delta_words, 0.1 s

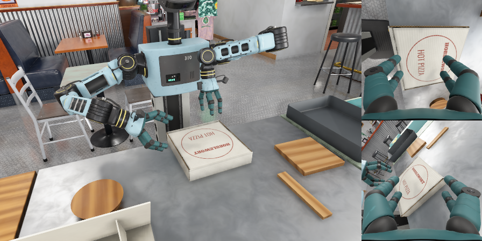R -76 429 670, 86 49 14, -17 54 -83, 87, tips 18 -52 131, 19 51 131, -19 52 131, -19 -52 131. L 107 460 891, 7 97 -23, 32 -24 -92, 81, tips 19 49 131, 19 -48 131, -19 -48 131, -19 48 131. Base. Camera 622, -2 50 87, 100 5 0

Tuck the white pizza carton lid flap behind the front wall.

R right 0 open 1t500500500i500500500m500500500r500500500 L right 47 up 22 tipaway 0t500500500i500500500m500500500r500500500 B500500500
